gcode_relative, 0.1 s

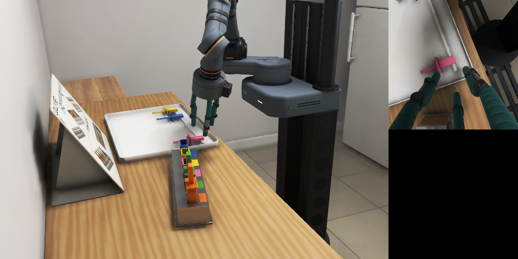R 382 137 86, 2 -33 -94, -94 -34 10, 56. Base. Camera 770 1317 568, -27 -89 -37, -95 30 -4

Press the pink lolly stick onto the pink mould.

G91 G1 X-0.8 Y-9.3 Z-3.4 A2.6 B-0.4 C-2.9 S55.6
